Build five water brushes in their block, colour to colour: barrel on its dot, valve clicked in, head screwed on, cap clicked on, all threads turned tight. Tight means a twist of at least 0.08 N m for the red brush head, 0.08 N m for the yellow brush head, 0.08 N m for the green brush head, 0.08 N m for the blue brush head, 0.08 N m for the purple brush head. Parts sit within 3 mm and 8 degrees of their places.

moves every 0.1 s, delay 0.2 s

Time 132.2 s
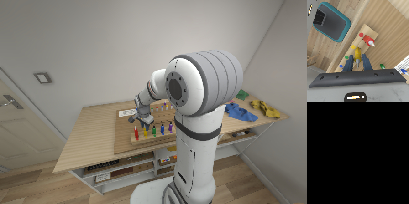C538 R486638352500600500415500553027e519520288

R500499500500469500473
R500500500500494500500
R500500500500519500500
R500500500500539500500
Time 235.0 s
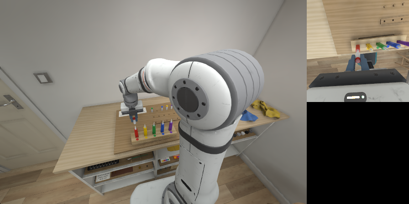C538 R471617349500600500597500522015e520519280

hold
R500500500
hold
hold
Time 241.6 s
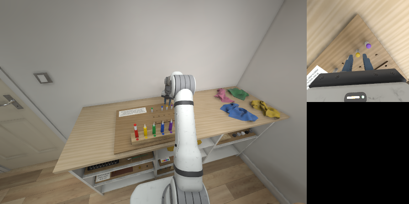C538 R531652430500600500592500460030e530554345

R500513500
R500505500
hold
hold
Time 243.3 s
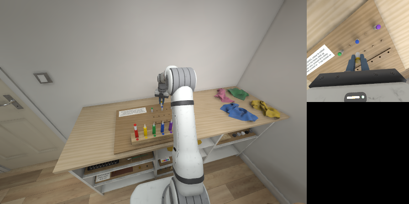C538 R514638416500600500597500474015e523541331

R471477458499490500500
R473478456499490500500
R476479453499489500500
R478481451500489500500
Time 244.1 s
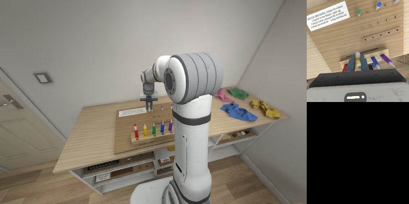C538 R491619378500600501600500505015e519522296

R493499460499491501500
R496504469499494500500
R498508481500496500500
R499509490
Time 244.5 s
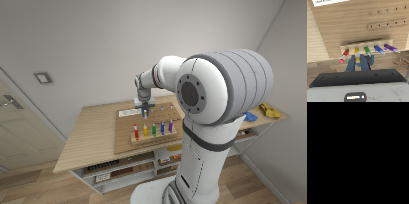C538 R487616358500600500598500520015e523519280

R500506496
R500503499
R500501500
hold
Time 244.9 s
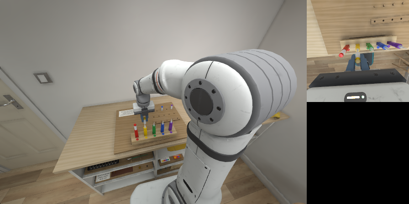C538 R486619352500600501597500524015e524518277

hold
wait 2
R500502500
R499505501
R499509501
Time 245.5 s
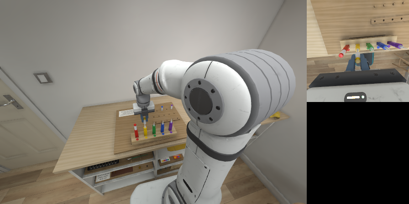C538 R486619352500600500597500524015e524518277

R500512500
R500513500
R500513500
R500513500
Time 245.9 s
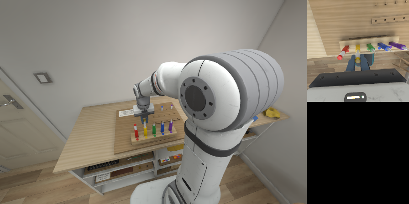C538 R486623352500600500597500524015e523518279

R500512500
R500511500
R500509500
R500508500
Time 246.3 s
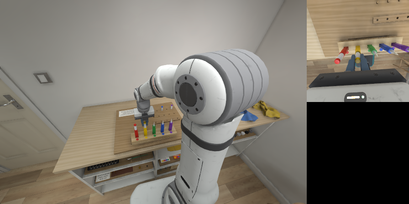C538 R486629352500600500597500524015e522519282

R500511500
R500511500
R500512499
hold
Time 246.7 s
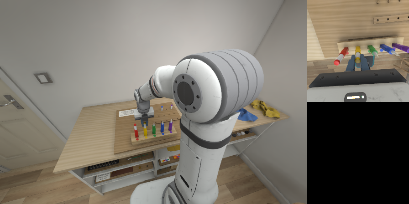C538 R486630353499600501597500524015e521519283

hold
R501506499
R501503499
R500501500
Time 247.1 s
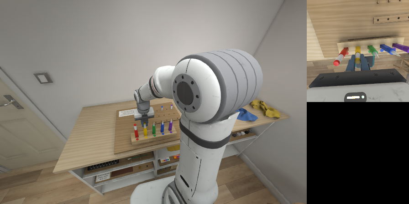C538 R486630352500600501597500524015e521519283

R500500500
R500499499
hold
hold
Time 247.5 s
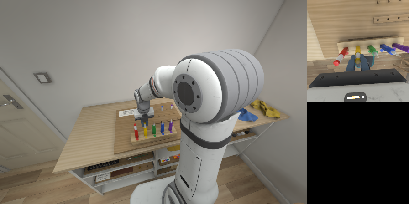C538 R486630352500600501597500524015e521519283

hold
R500500500499500500512
hold
hold
hold
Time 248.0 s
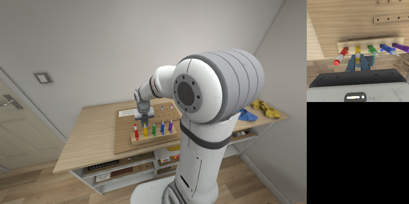C538 R486630352500600501597500524015e521519282

hold
hold
R500498500500500500503
R500489500
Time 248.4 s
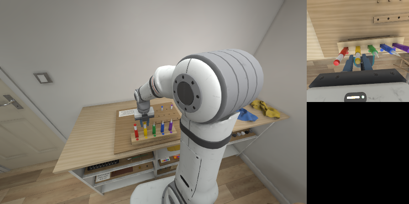C538 R486630352500600500597500524027e521519283

R500480505
R499478524500501500500
R497483544500502500500
R497495557500503499500
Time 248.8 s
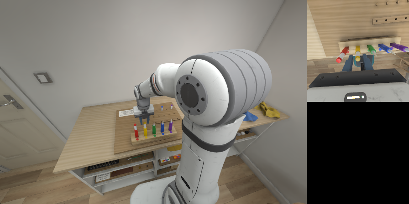C538 R486624354500600500597500524030e522519281

R500506561500503499500
R503513561500503500500
R506518561501503500500
R510521559501503500500
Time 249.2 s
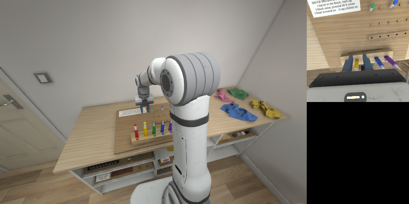C538 R485622375500600500598500520030e517523297

R512524557501503500500
R515527555501503500500
R516531551501503500500
R516533541501503500500
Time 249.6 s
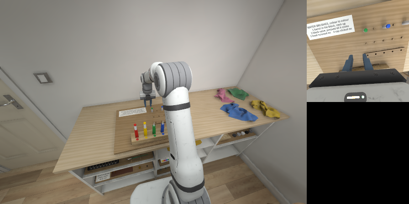C538 R489631401500600499599500516030e513534319

R513532530
R508526517
R503519508
R501511502
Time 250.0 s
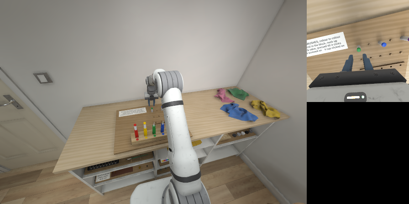C538 R495646420500600499599500512030e514547336

hold
hold
hold
hold
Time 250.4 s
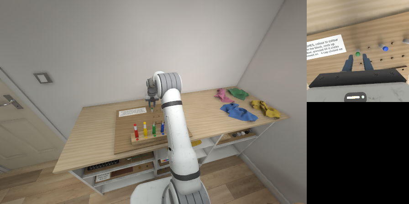C538 R496650421500600500599500512030e514550339

R500510500
R500519500
R500523500
R500520500500501500470
R500513500
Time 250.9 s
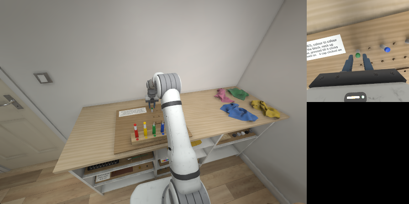C538 R496655421500600500599500512030e513551340

R500506500
hold
hold
hold
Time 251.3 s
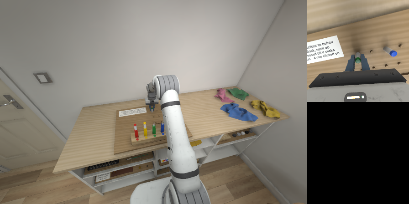C538 R496661421500600500599500511016e513554342

hold
hold
R500490499
R500478497
R500465488500499500500
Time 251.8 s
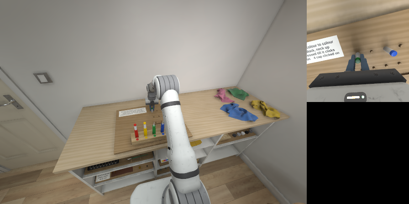C538 R496660421500600500599500511015e513554342

R499458478500498500500
R498456468500498500500
R498458462499497500500
R500462457499497500500
